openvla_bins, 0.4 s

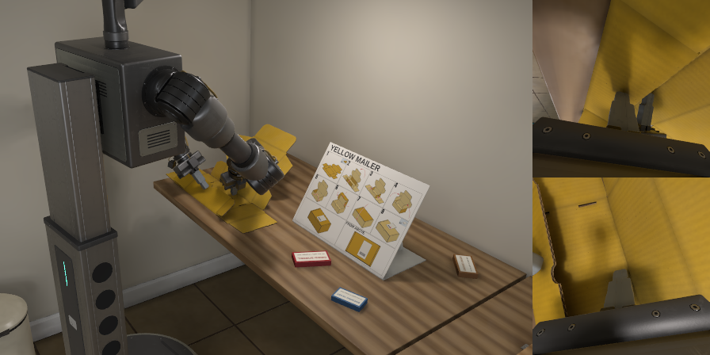R -122 52 2018, -15 56 81, 86 -34 39, 0. L -229 30 1989, 57 81 15, 65 -56 52, 0. Base. Camera 887, 3 -91 -41

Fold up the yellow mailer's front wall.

128 128 128 128 128 128 0 113 117 115 135 135 131 1 128 128 128
